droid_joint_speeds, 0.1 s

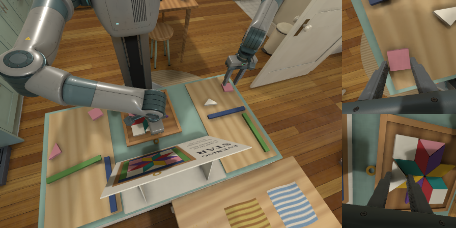R joints 89 16 -99 85 -78 85 -22, 585 -28 55, -23 0 -97, -97 0 23, 35. L joints 107 75 -121 122 85 -75 37, 458 435 55, 0 0 -100, -16 -99 0, 50. Torso joints 710. Base. Camera 903 -82 701, -47 20 -86, 31 95 5

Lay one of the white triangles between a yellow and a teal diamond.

[-0.10, -0.02, -0.05, -0.05, -0.08, -0.07, -0.03, 0.80, -0.09, -0.02, -0.02, -0.03, -0.07, 0.09, 0.01, 0.48, 0.000, 0.000, 0.000, 0.00]
